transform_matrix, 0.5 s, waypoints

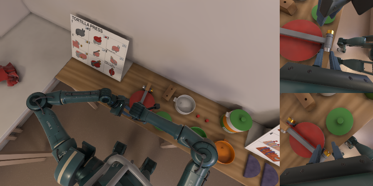R 411 51 97, 24 -14 -96, -52 -85 -1, 34. L 380 147 62, 5 -58 -81, -100 -9 0, 21. Base. Camera 217 4 923, 33 16 -93, 47 -88 2
right matrix: 0.818 -0.524 0.237 0.411 -0.505 -0.852 -0.140 0.051 0.275 -0.005 -0.961 0.097; gripper: 0.034
left matrix: 0.073 -0.996 0.050 0.380 -0.811 -0.088 -0.578 0.147 0.580 0.002 -0.815 0.062; gripper: 0.021
base: 0.000 0.000 0.000

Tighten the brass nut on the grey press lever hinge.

right matrix: 0.494 -0.865 -0.087 0.397 -0.847 -0.502 0.174 0.043 -0.195 -0.012 -0.981 0.099
left matrix: 0.072 -0.996 0.048 0.380 -0.812 -0.086 -0.577 0.147 0.579 0.002 -0.815 0.062; gripper: 0.000
